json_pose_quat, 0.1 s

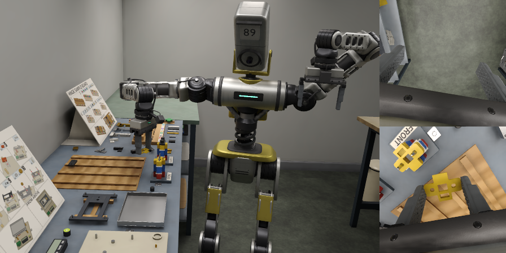R 344 -366 131, 1 -1 -100, 97 -24 1, 54. L 326 238 351, 0 0 -100, 0 100 0, 110. Base. Camera 1494 40 595, -94 -19 -29, -21 98 4
{"right": {"position": [0.344, -0.366, 0.131], "rotation": [0.006, 0.788, 0.616, 0.002], "gripper": 0.054}, "left": {"position": [0.326, 0.238, 0.351], "rotation": [0.000, 0.000, 1.000, 0.000], "gripper": 0.110}, "base": [0.000, 0.000, 0.000]}

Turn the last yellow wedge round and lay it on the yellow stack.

{"right": {"position": [0.329, -0.344, 0.129], "rotation": [0.003, 0.667, 0.745, 0.001], "gripper": 0.044}}
